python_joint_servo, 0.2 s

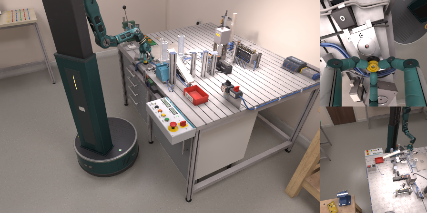R joints 25 4 92 -34 -75 -120, 382 -208 28, 0 0 -100, -13 99 0, 26, tips 0 -22 136, 18 10 136, -18 10 136. Torso joints 748. Base. Camera -1108 -1016 887, 72 33 -61, 41 -91 -1
arm.servo_j([0.439, 0.076, 1.606, -0.597, -1.314, -2.091])
arm.gripper.move(0.026)
arm.move_thumb(0.000, -0.022, 0.136)
arm.move_index(0.018, 0.010, 0.136)
arm.move_middle(-0.018, 0.010, 0.136)
torso.move(0.748)
base.move(0.000, 0.000, 0.000)

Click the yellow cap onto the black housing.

arm.servo_j([0.436, 0.079, 1.590, -0.600, -1.305, -2.082])
arm.gripper.move(0.011)
arm.move_thumb(0.000, -0.006, 0.126)
arm.move_index(-0.002, -0.001, 0.121)
arm.move_middle(0.001, -0.001, 0.121)
